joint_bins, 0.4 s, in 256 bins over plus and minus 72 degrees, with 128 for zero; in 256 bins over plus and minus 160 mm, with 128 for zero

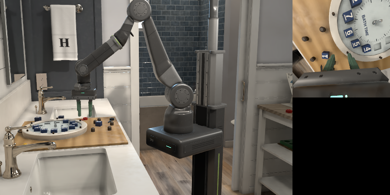R joints 27 33 94 0 53 -77, 431 -264 975, 1 0 -100, 77 -64 0, 41. Torso joints 488. Base. Camera 1070 1091 1315, -59 -79 -17, -80 60 0

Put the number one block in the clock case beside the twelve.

127 122 145 128 118 146 95 128 128 128 128
